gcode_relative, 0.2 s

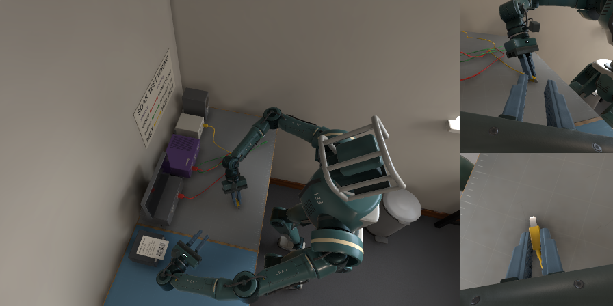R 410 -8 17, -29 50 -82, 86 51 0, 12. L 513 217 135, -40 -91 -6, -91 41 -2, 23. Base. Camera 373 539 1271, 9 -54 -84, -98 -21 4

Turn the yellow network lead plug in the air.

T1 G91 G1 X0.0 Y0.0 Z4.0 A0.0 B0.0 C0.0 S0.0
T2 G91 G1 X0.5 Y-6.1 Z0.1
